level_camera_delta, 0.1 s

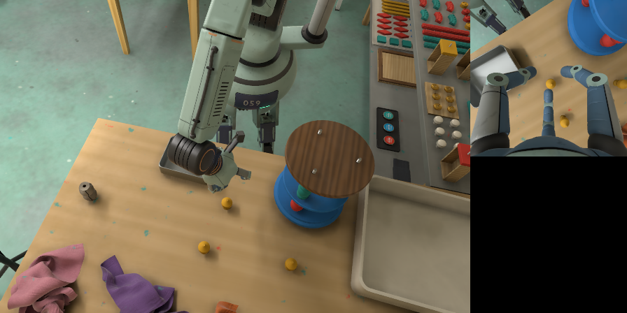R 40 817 445, 36 89 29, 32 18 -93, 46, tips 0 -31 146, 27 15 147, -27 15 147. Base. Camera 962, 5 85 52, 100 -6 0

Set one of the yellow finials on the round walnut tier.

R497516490484472508501t500500500i500500500m500500500 B500500500
